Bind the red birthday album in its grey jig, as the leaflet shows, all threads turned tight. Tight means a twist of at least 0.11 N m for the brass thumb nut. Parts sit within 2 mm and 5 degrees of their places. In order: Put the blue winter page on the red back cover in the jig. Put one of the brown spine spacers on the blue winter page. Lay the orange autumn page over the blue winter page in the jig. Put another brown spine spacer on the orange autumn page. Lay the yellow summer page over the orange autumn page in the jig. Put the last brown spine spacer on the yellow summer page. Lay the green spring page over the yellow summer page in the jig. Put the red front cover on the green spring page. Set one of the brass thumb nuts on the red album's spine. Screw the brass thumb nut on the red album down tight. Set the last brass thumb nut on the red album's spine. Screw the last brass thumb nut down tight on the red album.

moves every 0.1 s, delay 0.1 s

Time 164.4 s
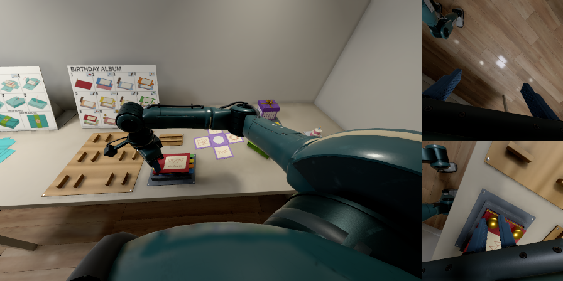C543 R450605327500600500438500578021e523562337 L361561183501600499416500446110e391513252 E467544

hold
hold
R500500499500499500510
R500500500500499500509
R500500500
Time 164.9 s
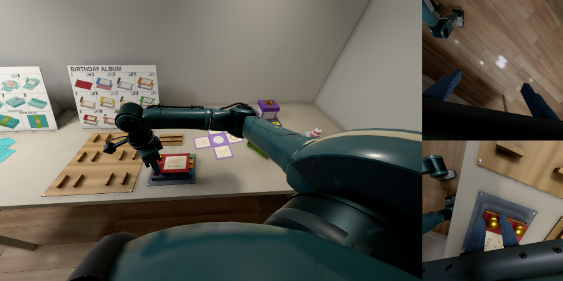C543 R450605327500600500441500581030e523562337 L361561183501600499416500446110e391513252 E467544

hold
R500500500500498500500
R500500500500489500500e501495502
R500500500499477500500
R500499500499462500500
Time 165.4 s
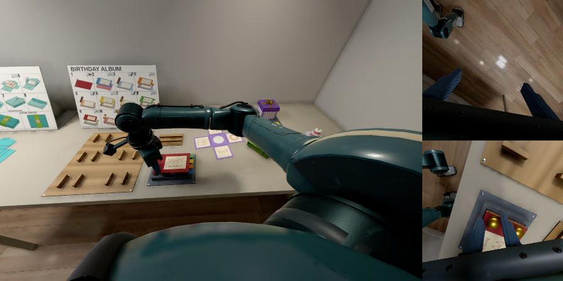C543 R450604327500600500428500569030e523560337 L361561183501600499416500446110e391513252 E467544

R500500500500451500500
R500500500500446500500
R500500501499445500500e502490503
R500500501499445500500
R500500500500446500500
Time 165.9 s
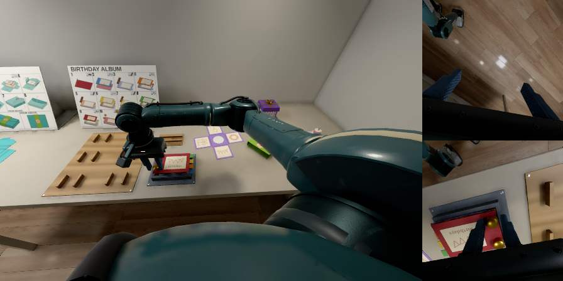C543 R450605327500600500403500477030e523556339 L361561183501600499416500446110e391514252 E467544

R500500500500445500500
R500500500499445500500
R501500500499445500500
R501500500500445500500e501492502
R500500500500445500500
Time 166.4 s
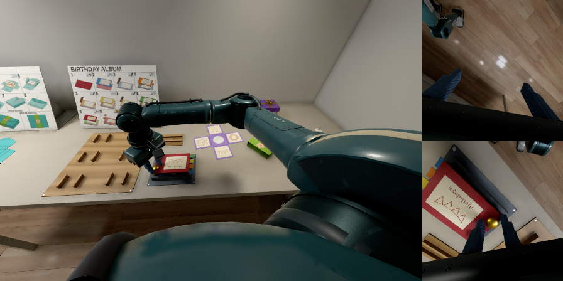C543 R450605327500600500471500404030e523554339 L361562183501600499416500446110e391514252 E467544

R499500500500445500500
R500500500499445500500
R500500500499445500500
R500500500500445500500e499493501
R500500500500445500500
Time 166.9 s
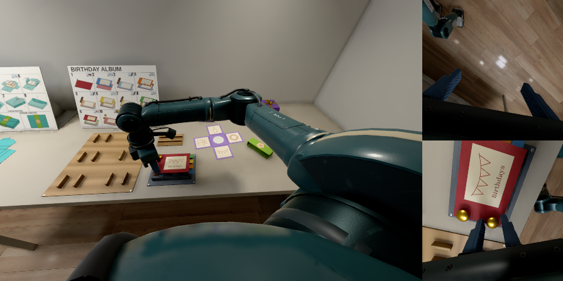C543 R450605327500600500568500427030e523551340 L361562183501600499416500446110e391514252 E467544

R500500500499445500500
R500500500499445500500
R500500500500445501500
R500500500500445501500e499493501
R500500501500446500500
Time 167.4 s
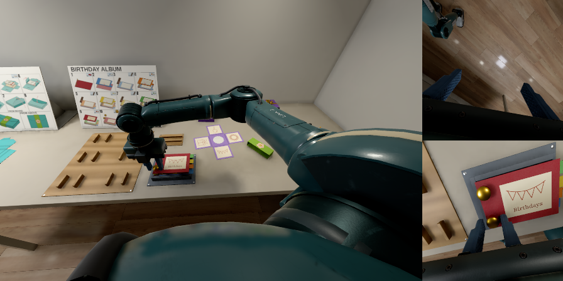C543 R450605327500600500598500522030e523549340 L361562183501600499416500446110e391514252 E467544

R500500500500446500500
R500500500499445500500
R500500500499447500500
R500500500500457500500
R500500500500469500500
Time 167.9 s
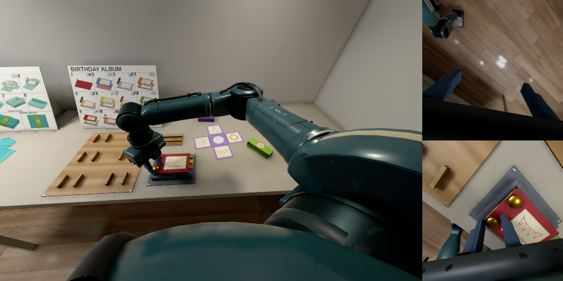C543 R450605327500600500538500592030e523547340 L361561183501600499416500446110e391514252 E467544

R500500500500483500500
hold
hold
R500500500500500500491
hold
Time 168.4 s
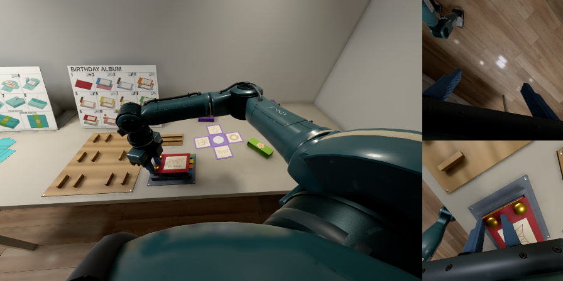C543 R450605327500600500523500597023e523547340 L361561183501600499416500446110e391514252 E467544

hold
R500500500500501500491
hold
R500500500500500500500
R500500500500502500500e499497500
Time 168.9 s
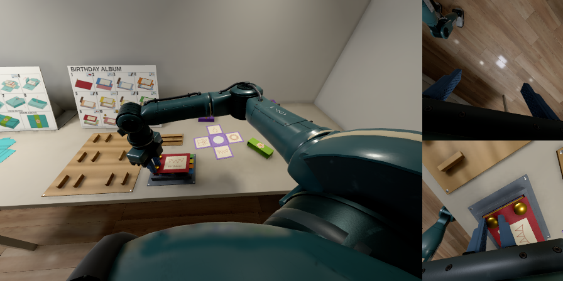C543 R450605327500600500524500597021e523547340 L361561183501600499416500446110e391514252 E467544

R500500500500511500500e499498500
R500500500500523500500
R500500500500538500500
R500500500501549500500e500500500
R500500500501554500500
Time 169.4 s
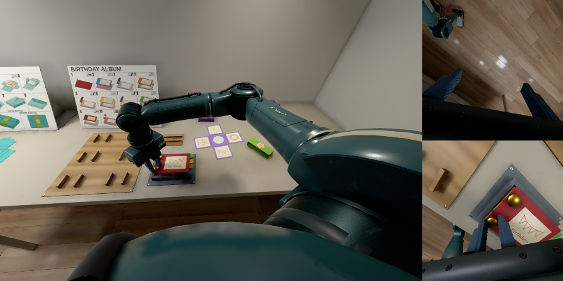C543 R450605327500600500571500571021e523547340 L361561183501600499416500446110e391514252 E467544

R500500500500555500500
R500500500500555500500
R500500500501555500500
R500500500501555499500e498502499
R500500499500555500500
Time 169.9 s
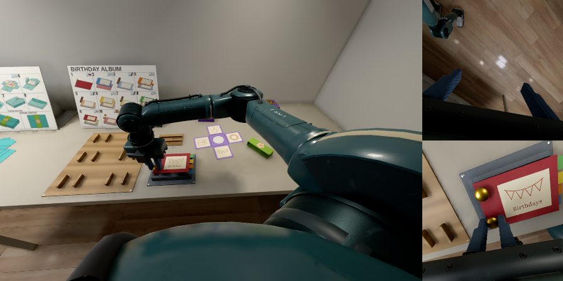C543 R450605327500600500597500474021e523550340 L361561183501600499416500446110e391514252 E467544

R500500499500555500500
R500500500500555500500e500502500
R499500500500555500500
R500500500500555500500
R500500500500555500500
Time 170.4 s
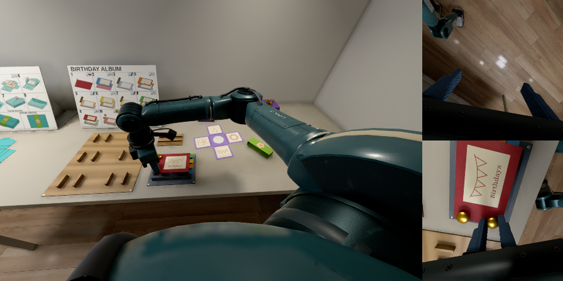C543 R450605327500600500526500404021e524552340 L361561183501600499416500446110e391513252 E467544

R499500500500555500500
R499500500500555500500e499503499
R499500500500555500500
R500500500501554500500
R500500500501554500500
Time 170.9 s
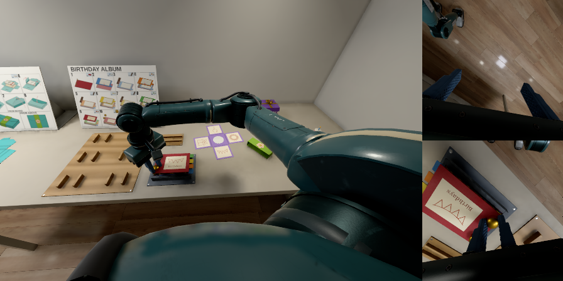C543 R450605327500600500430500428021e524555339 L361561183501600499416500446110e391514252 E467544

R499500500500555500500e499504499
R499500500500555500500
R500500500500555500500
R500500500500555500500
R500500499501555500500
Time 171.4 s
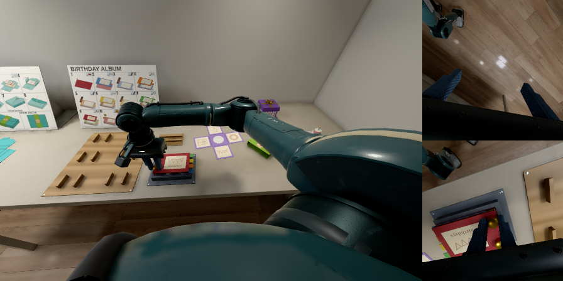C543 R450605327500600500403500524021e523558338 L361561183501600499416500446110e391513252 E467544

R500500499501553500500e499505498
R499500500500543500500
R499500500500531500500
R500500500500517500500
hold
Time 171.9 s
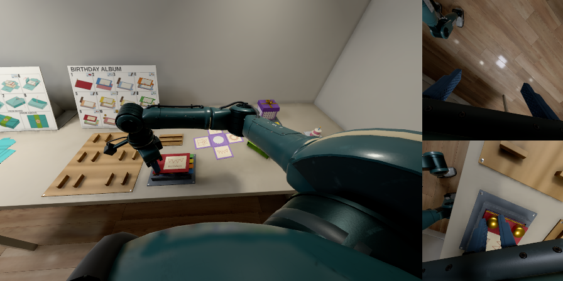C543 R450605327500600500441500581021e523561337 L361561183501600499416500446110e391514252 E467544

hold
R500500499500500500510
R499499499500500500509
hold
R500500501
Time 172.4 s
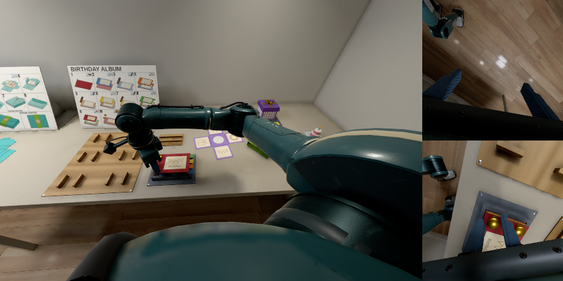C543 R450605327500600500442500581030e523561337 L361561183501600499416500446110e391514252 E467544

R501500501500498500500
R500500500500488500500
R500500500500476500500
R500500500499462500500
R500500500499451500500e501491503
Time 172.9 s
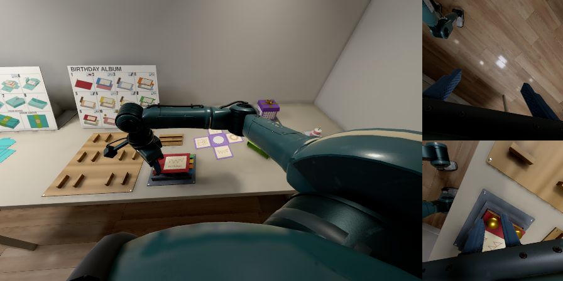C543 R450605327500600500417500556030e523560338 L361561183501600499416500446110e391514252 E467544

R500501500500447500500
R500500500500445500500
R501500500500445500500
R501500501500445500500
R500500500499445500500e500491502
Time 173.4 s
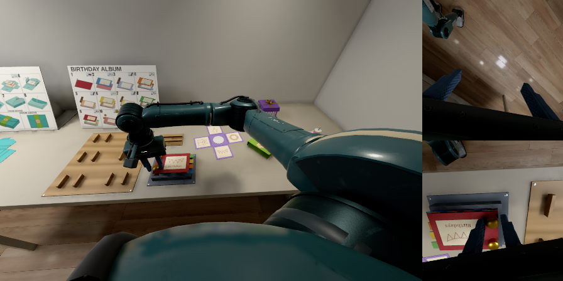C543 R450605327500600500414500448030e524556339 L361561183501600499416500446110e391514252 E467544

R500500500499445500500
R500500500500446500500
R500500500500445500500
R500500500500445500500
R500500500500445500500e499494501
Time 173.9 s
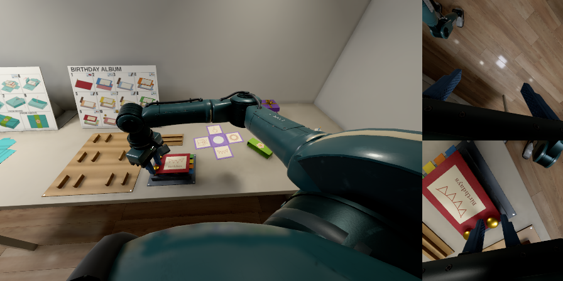C543 R450605327500600500491500400030e524553339 L361562183501600499416500446110e391514252 E467544

R500500500500445500500
R500500500499445500500
R500500500499445500500
R500500500500446500500e499493501
R500500500500446500500
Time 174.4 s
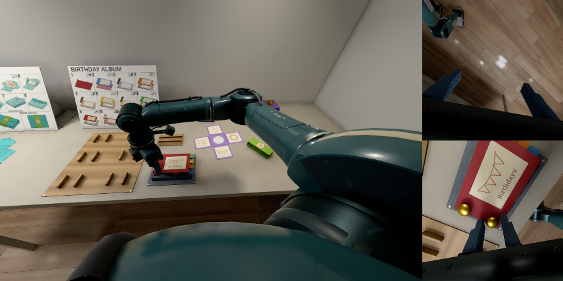C543 R450605327500600500587500450030e523550340 L361562183501600499416500446110e391514252 E467544

R500500500500445500500
R500500500500445500500
R500500500500445500500
R500500500499445500500e500494501
R500500500499445500500
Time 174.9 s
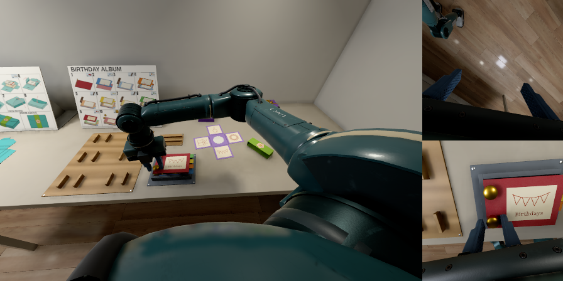C543 R450605327500600500591500541030e523548340 L361561183501600499416500446110e391513252 E467544

R500499500500445500500
R500500500500447500500
R500500500500456500500
R500500500499469500500
R500500500499484500500
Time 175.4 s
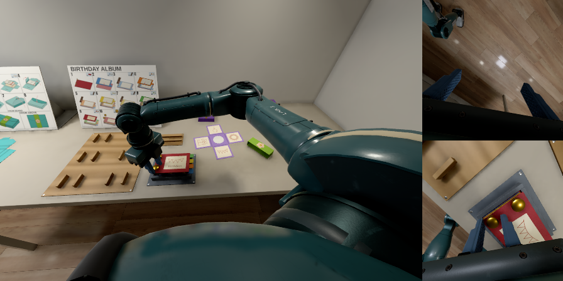C543 R450605327500600500528500596030e523547340 L361561183501600499416500446110e391513252 E467544

R500500501500495500500
hold
R500500500
R500500500500500500491
hold
hold
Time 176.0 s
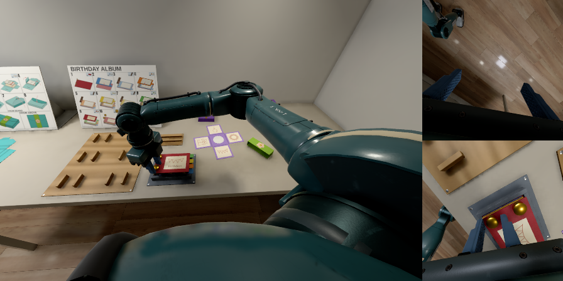C543 R450605327500600500523500597023e523547340 L361561183501600499416500446110e391513252 E467544

R500500500500501500491
hold
hold
R500500500500503500500
R500500500500518500500e499497500
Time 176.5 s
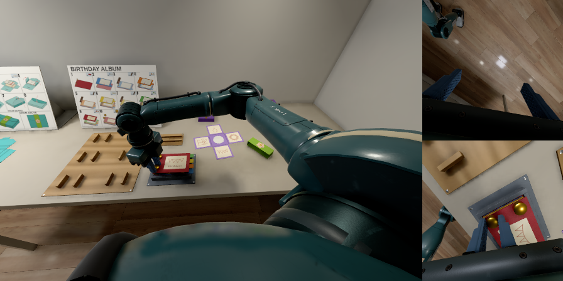C543 R450605327500600500525500597021e523547340 L361561183501600499416500446110e391513252 E467544

R500500500500535500500
R500500500500546500500
R500500500501552500500
R500500500501555500500
R500500500501555500500e500501500
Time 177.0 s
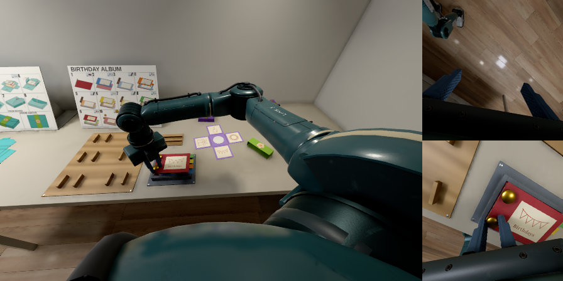C543 R450605327500600500585500553021e523549340 L361562183501600499416500446110e391514252 E467544

R500500499500555500500
R500500499500555500500
R500500500500555500500
R500500500500555500500e498503499
R500500500500555500500
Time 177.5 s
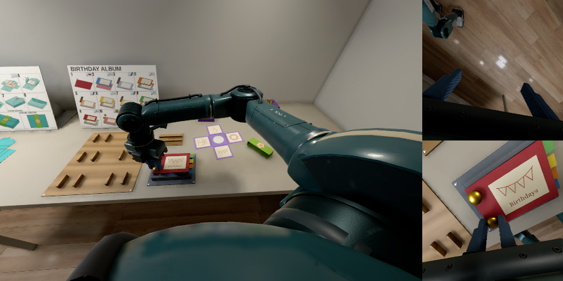C543 R450605327500600500588500453021e524550340 L361561183501600499416500446110e391513252 E467544

R500500500500555500500
R499500500500555499500
R499500500501554499500e498502499
R500500500501554500500
R500500500500555501500
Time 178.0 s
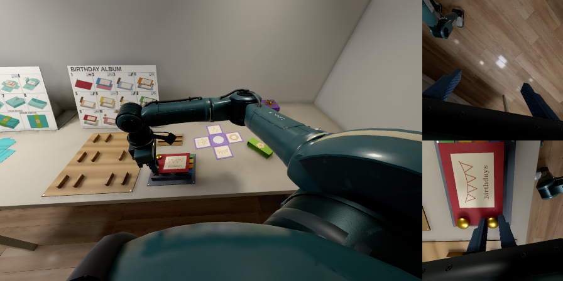C543 R450605327500600500494500400021e523552340 L361561183501600499416500446110e391513252 E467544

R500500500500555500500
R499500500501555500500e499503499
R499500499501555500500
R499500499500555500500
R499500500500556500500
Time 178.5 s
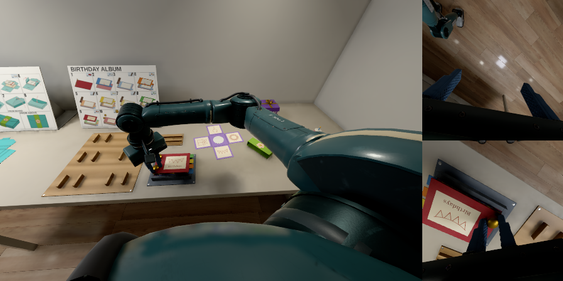C543 R450605327500600500416500445021e523556339 L361561183501600499416500446110e391514252 E467544

R500500499500555500500e500505499
R499500499500550500500
R499500500500543500500
R499500500500526501500
R500500500500510501500
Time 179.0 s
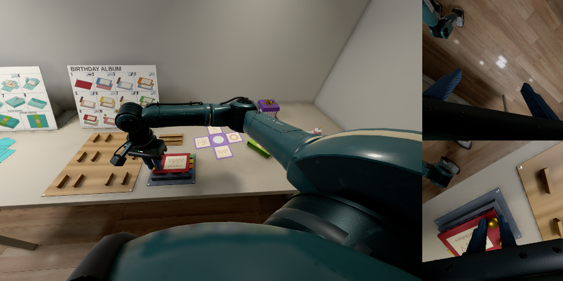C543 R450605327500600500405500531022e523558338 L361561183501600499416500446110e391513252 E467544

hold
hold
R500500500500516500500
R500500500500533500500
R500500500500539499500e499504498
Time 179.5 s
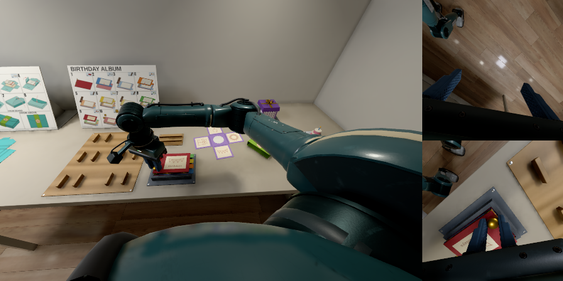C543 R450605327500600500413500550022e523560338 L361561183501600499416500446110e391513252 E467544

R500500500500536499500
R500501499501523500500
hold
hold
hold
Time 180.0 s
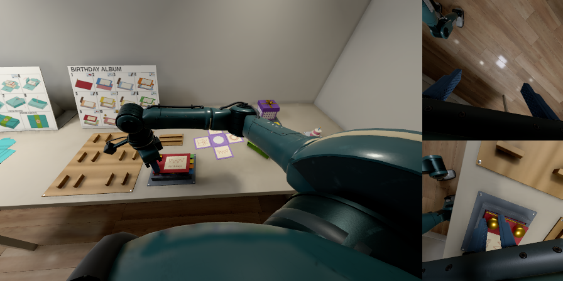C543 R450605327500600501441499581021e523561337 L361562183501600499416500446110e391514252 E467544

R501500500499500500513
hold
hold
hold
R500494500
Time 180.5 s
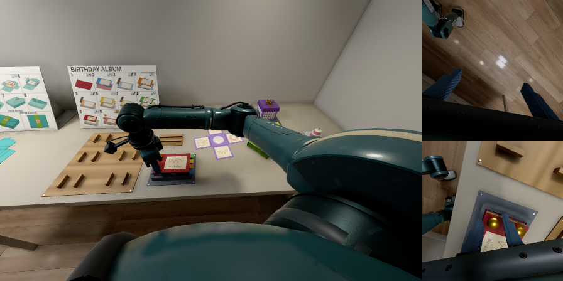C543 R450605327500600500441500581034e523561337 L361562183501600499416500446110e391514252 E467544

R500484500
R496472500500498500500
R490462501500494499500e486475502
R483463503500488499536e480469500
R477472504500484500500e478475496
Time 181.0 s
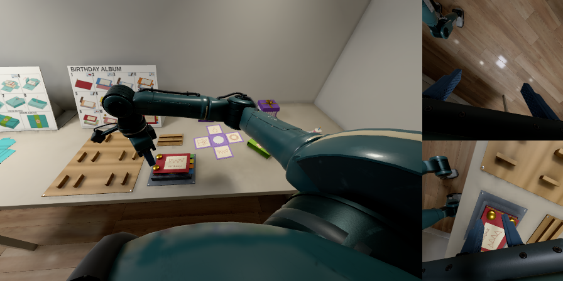C543 R446590328500600500434500575035e518551338 L361561183501600499416500446110e391514252 E467544

R474481504500482500500
R473486504500482500500
R474487504501482500500
R474487505501481501500
R475488504500482501500
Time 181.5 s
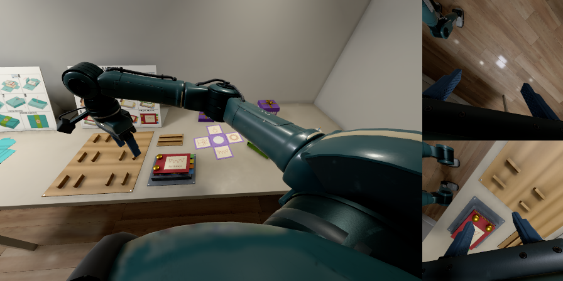C543 R431581330500600500412500547070e504543332 L361562183501600499416500446110e391514252 E467544

R478489503500485500500
R485492503500490500500
R494497502
R499500501501499501500
R500500500
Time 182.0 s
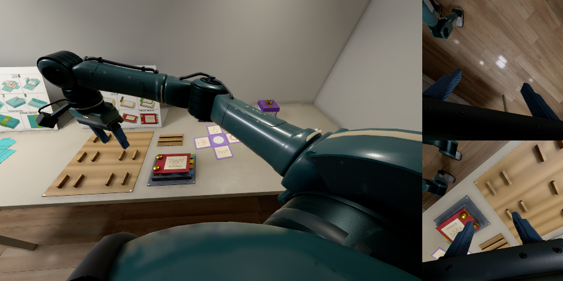C543 R425578331500600500406500533070e498539328 L361562183501600499416500446110e391514252 E467544

R500500500500500500500
hold
hold
hold
hold
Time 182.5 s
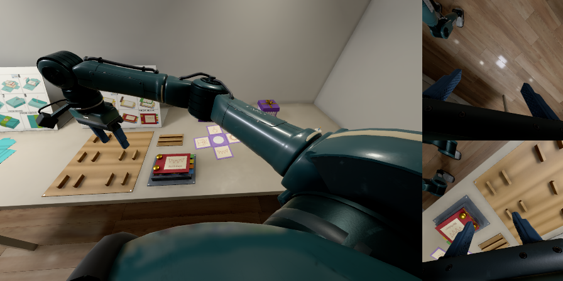C543 R425578331500600500406500533070e498539328 L361562183501600499416500446110e391514252 E467544

hold
hold
hold
hold
hold
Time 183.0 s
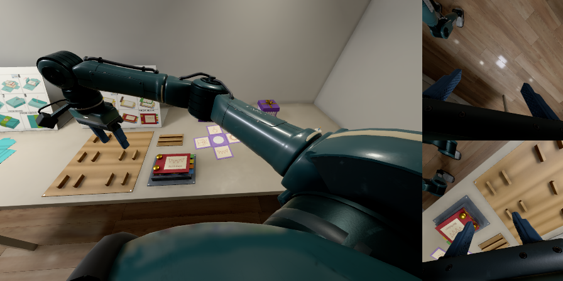C543 R425578331500600500406500533070e498539328 L361562183501600499416500446110e391514252 E467544

done
